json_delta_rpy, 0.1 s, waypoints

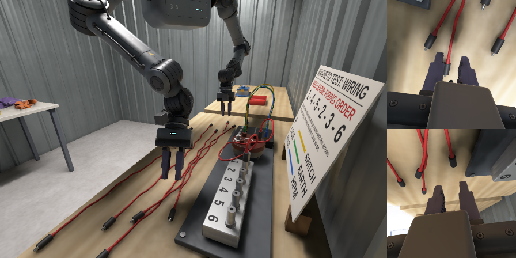R 556 -352 99, 44 -39 -81, 67 74 1, 25. L 196 171 76, 14 -4 -99, -77 -63 -8, 25. Base. Camera 923 -513 396, -78 49 -39, 54 84 -2

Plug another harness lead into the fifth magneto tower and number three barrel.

{"right": {"position": {"x": 1.0, "y": 8.9, "z": -24.0}, "rotation": {"roll": -2.6, "pitch": -2.4, "yaw": 0.1}}, "left": {"position": {"x": 1.6, "y": 6.1, "z": -6.0}, "rotation": {"roll": 11.9, "pitch": 9.3, "yaw": 2.2}}, "base": {"forward": 0.2, "left": 0.2, "turn_left": 0.0}}
